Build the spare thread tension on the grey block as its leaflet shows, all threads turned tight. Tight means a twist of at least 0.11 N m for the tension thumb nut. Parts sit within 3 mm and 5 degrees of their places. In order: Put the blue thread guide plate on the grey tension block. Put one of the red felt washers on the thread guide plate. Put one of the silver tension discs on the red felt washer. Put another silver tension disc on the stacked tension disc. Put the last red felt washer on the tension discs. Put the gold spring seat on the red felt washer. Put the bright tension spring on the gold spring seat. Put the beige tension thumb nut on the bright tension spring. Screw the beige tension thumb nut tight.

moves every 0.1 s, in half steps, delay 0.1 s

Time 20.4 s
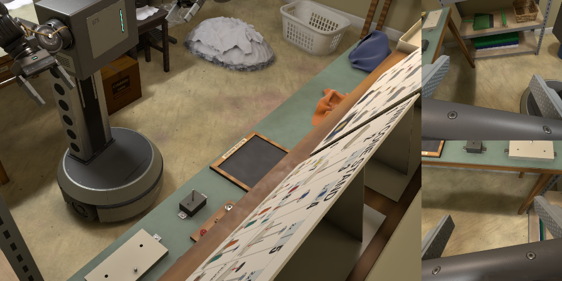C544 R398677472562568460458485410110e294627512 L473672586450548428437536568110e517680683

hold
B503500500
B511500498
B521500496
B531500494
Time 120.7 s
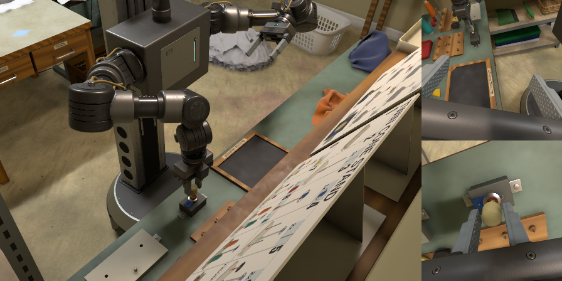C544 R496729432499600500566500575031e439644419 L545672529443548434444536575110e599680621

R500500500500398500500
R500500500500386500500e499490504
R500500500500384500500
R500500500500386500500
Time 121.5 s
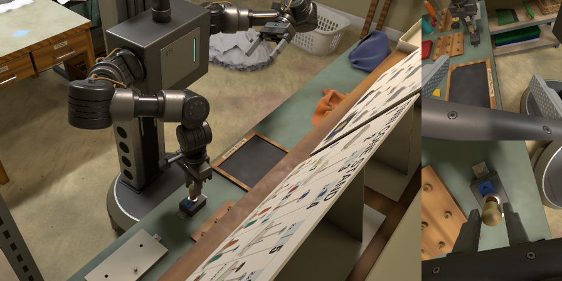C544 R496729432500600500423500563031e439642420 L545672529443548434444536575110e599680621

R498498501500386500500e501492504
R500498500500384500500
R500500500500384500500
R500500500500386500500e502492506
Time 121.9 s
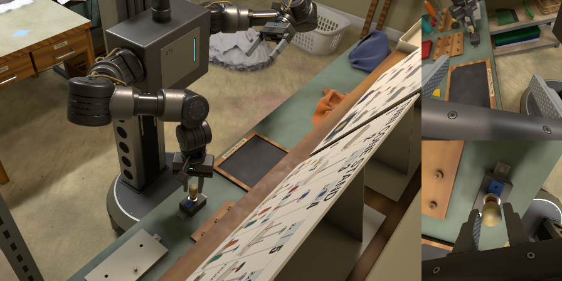C544 R496729432500600500401500486031e439641421 L545672529443548434444536575110e599680621

R500500500500386500500
R500500500500386500500
R500500500500386500500e501492504
R500500500500386500500
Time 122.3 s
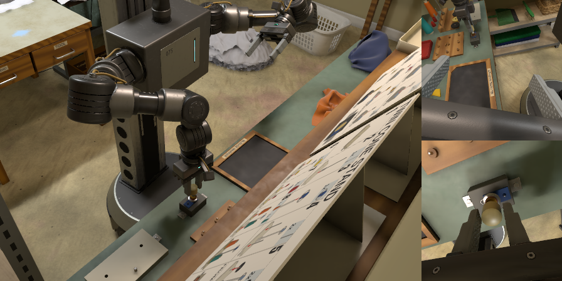C544 R496729432500600500435500424031e439640421 L545672529443548434444536575110e599680621

R500498500500386500500
R500500500500386500500e501492504
R500500500500386500500
R500500500500388500500e499510496
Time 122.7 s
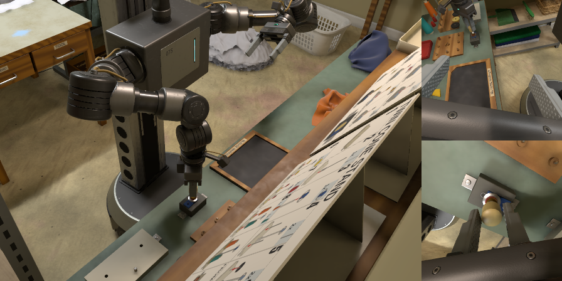C544 R496729432500600500521500402031e439638423 L545672529443548434444536575110e599680621

R500498500500386500500
R498500501500386500500
R498500501500384500500
R500500500501386502500e503492503
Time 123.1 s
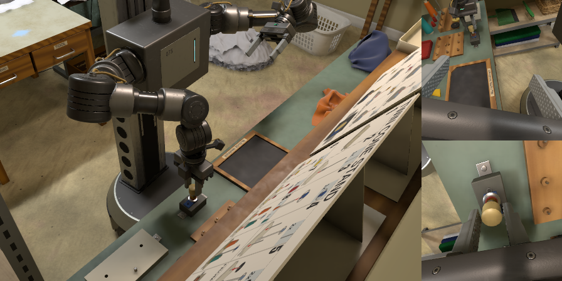C544 R496729432500600500586500450031e439639422 L545672529443548434444536575110e599680621

R500500500501386502500
R500500500500384500500
R500500500500410500500
R500500500500454500500e503492503
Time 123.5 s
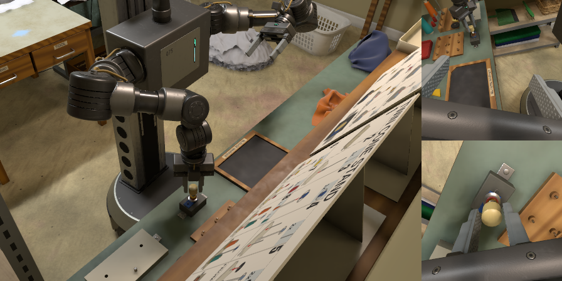C544 R496729432500600500597500524031e439638422 L545672529443548434444536575110e599680621

hold
hold
hold
R500498500500500500486
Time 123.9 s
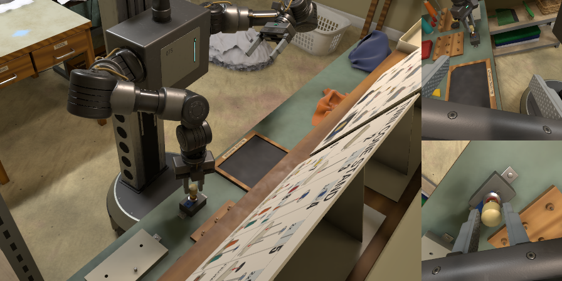C544 R496729432500600500596500529031e439637423 L545672529443548434444536575110e599680621

hold
hold
R500500500
R500500500500508500500
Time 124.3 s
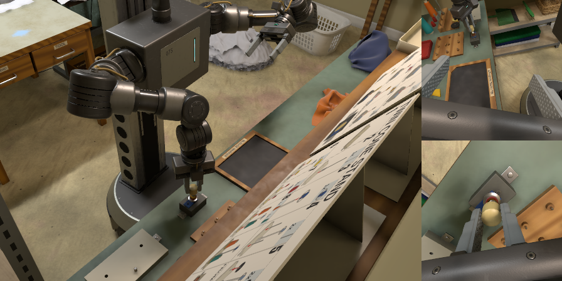C544 R496729432500600500596500529025e439637423 L545672529443548434444536575110e599680621

R500500500500546500500
R500500500500586500490
R500500500500606500500e499506498
R500500500500612500500
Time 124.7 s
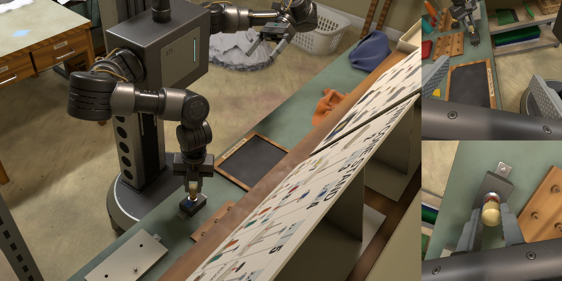C544 R496729432500600500598500478025e439638422 L545672529443548434444536575110e599680621

R500500500500612500500
R500500500500614500500e497504497
R500500500498614501500
R500500500498612501500
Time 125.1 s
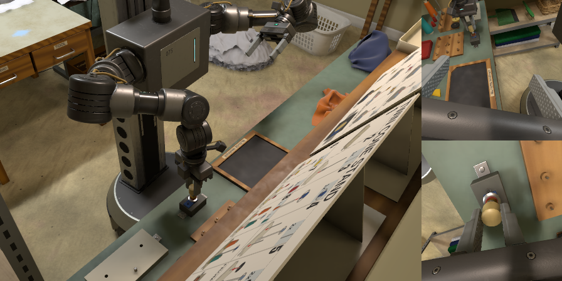C544 R496729432500600500551500414025e439640422 L545672529443548434444536575110e599680621

R500500500500612500500
R500500500499612498500e498504499
R500500500498610499500
R500500500498612501500
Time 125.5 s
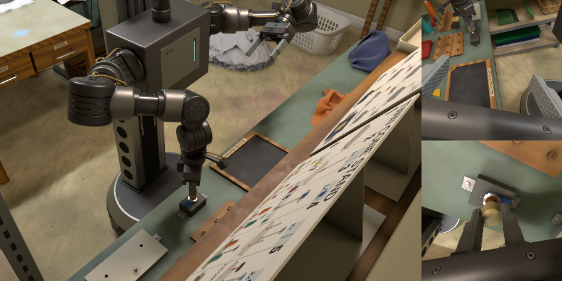C544 R496729432500600500473500404025e439641421 L545672529443548434444536575110e599680621

R500500500498614501500
R500500500498612501500e501502498
R500500500498612501500
R500500500498612501500
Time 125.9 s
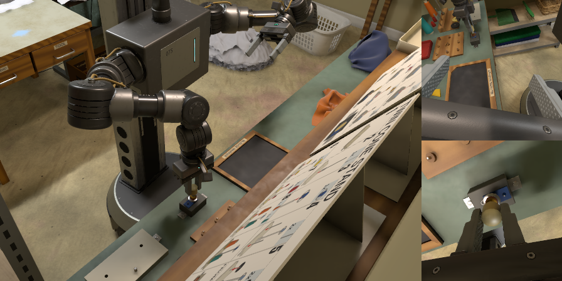C544 R496729432500600500412500453025e439642420 L545672529443548434444536575110e599680621

R500500500500614500500e502504499
R500500500500612500500
R500500500500612500500
R500500500500612500500e502504499
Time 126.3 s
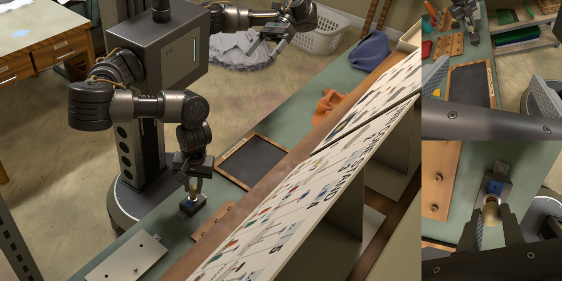C544 R496729432500600500405500532025e439644419 L545672529443548434444536575110e599680621

R500500500500612500500
R501502502500614500500e502488506
R500502500500612500500
R500502500500612500500e501494504
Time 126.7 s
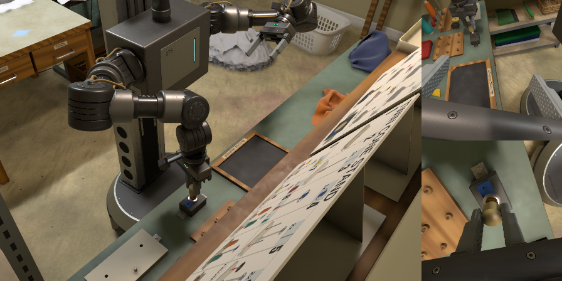C544 R496729432500600500457500590025e439643420 L545672529443548434444536575110e599680621

R500502500498614501500
R500502500500610500500
R500500500500570500500
R498500501500530500500
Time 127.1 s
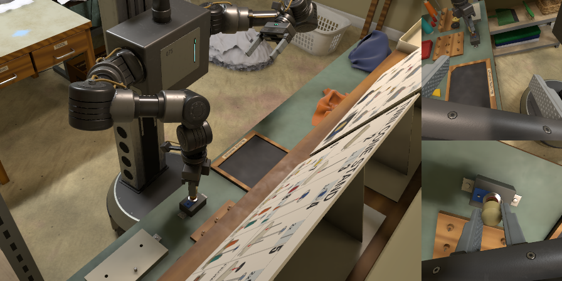C544 R496729432500600500521500598026e439643420 L545672529443548434444536575110e599680621

hold
R498500501500502500500
hold
R498500501500514500500
R498500501500540500500
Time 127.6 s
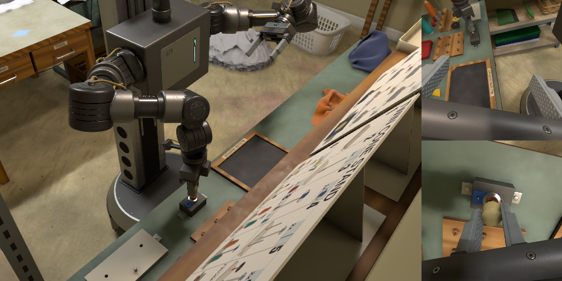C544 R496729432500600500527500596025e439644420 L545672529443548434444536575110e599680621

R500500500500546500500e502500499
R500500500500528500500
hold
R500500500500504500500
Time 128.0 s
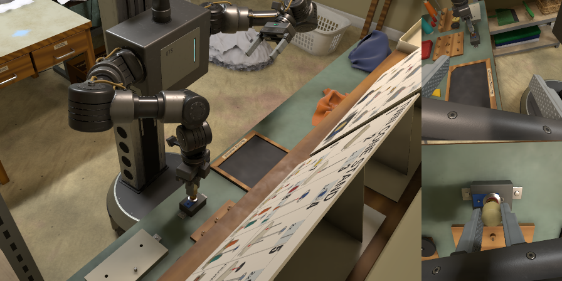C544 R496729432500600500548500588025e439644420 L545672529443548434444536575110e599680621

hold
hold
R500500500500502500525
hold
hold
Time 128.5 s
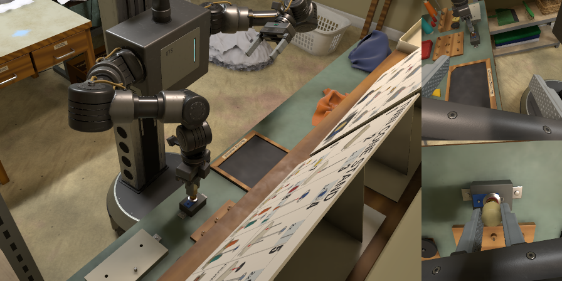C544 R496729432500600500549500587037e439644420 L545672529443548434444536575110e599680621

hold
R500498500
R500490500
R500476500
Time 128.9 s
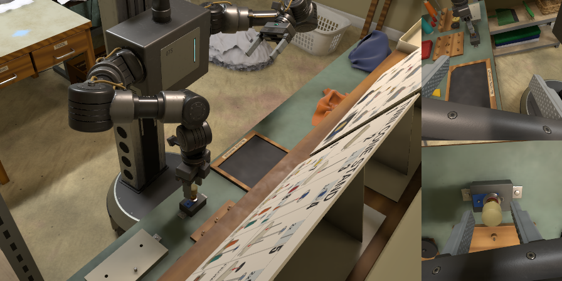C544 R496729432500600500549500587050e439644420 L545672529443548434444536575110e599680621

R500458500495500495500e487470514
R502444499489500490500e475450523
R499432502483500484500e463448524
R495430505478500481500e458458519
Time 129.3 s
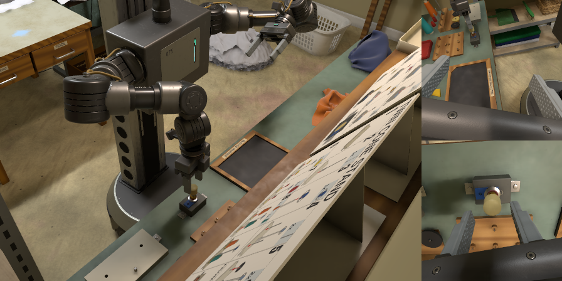C544 R496720432504600495550502587050e434635423 L545672529443548434444536575110e599680621

R492434508478500479500e455468518
R490444509481500482500e461472518
R494456508484500488500e472474518
R495470505490500492500e483478515
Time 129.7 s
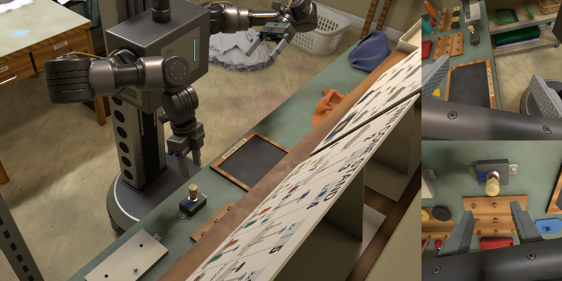C544 R495707434518596480550508586050e426629427 L545672529443548434444536575110e599680621

R497486503495500497500e490488509
Re497494503
hold
hold
